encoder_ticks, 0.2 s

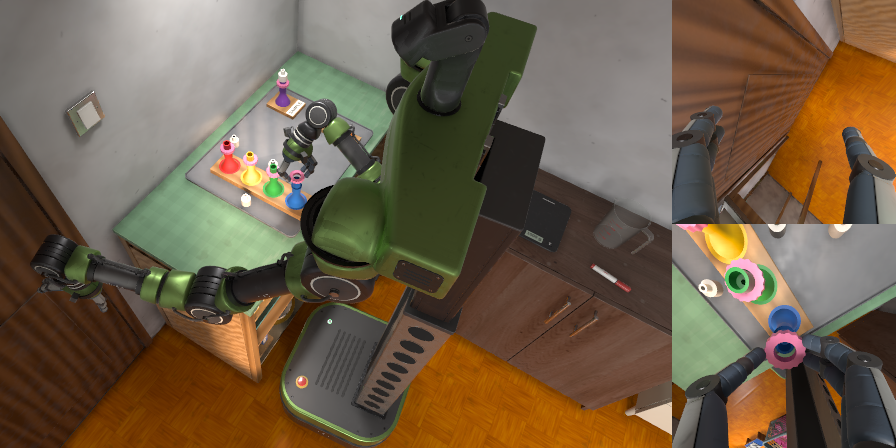R joints 17 -15 132 38 -100 121, 373 -239 166, 0 0 -100, -58 -81 0, 40, tips 0 -29 145, 12 28 147, -12 28 147. L joints 12 36 64 0 -111 0, 707 354 145, 47 10 -88, -86 -18 -48, 126, tips 0 75 145, 12 -74 147, -12 -74 147. Torso joints 718. Base. Camera 4 596 1325, 14 -53 -84, -92 -39 9
2240,1876,3553,2481,915,3428,40,0,-29,145,12,28,147,-12,28,147,2185,2453,2775,2047,789,2047,126,0,75,145,12,-74,147,-12,-74,147,718,0,0,2048

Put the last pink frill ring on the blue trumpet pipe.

2241,1875,3551,2482,917,3426,25,0,-25,145,12,25,146,-12,24,146,2185,2453,2775,2047,789,2047,126,0,75,145,12,-74,147,-12,-74,147,718,0,0,2048
